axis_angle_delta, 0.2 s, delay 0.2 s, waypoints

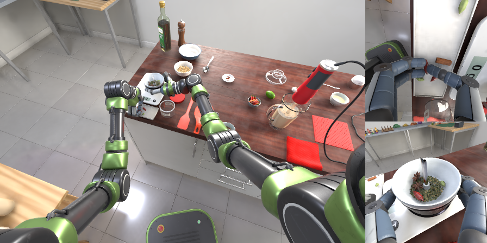R 788 36 59, 71 61 -35, 65 -76 0, 99, tips 0 -57 145, 12 59 146, -12 58 146. L 656 135 6, 0 0 -100, 89 -46 0, 1, tips 0 10 129, 12 -9 130, -12 -9 130. Base. Head -9 56. Camera 105 -11 696, 55 -8 -83, -15 -99 0

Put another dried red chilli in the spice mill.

right position: 0.0 0.0 0.0; rotation: 0.80 -0.24 -0.55 0.4; gripper: 8.4; thumb: 0.0 2.9 -0.1; index: 0.0 -2.4 0.0; middle: 0.0 -2.4 0.1
left position: 2.8 -1.4 4.0; rotation: -0.13 0.99 -0.01 0.5; gripper: 0.0; thumb: 0.0 -0.2 -0.1; index: 0.0 0.2 -0.1; middle: 0.0 0.2 -0.1
base: 0.1 0.0 0.0
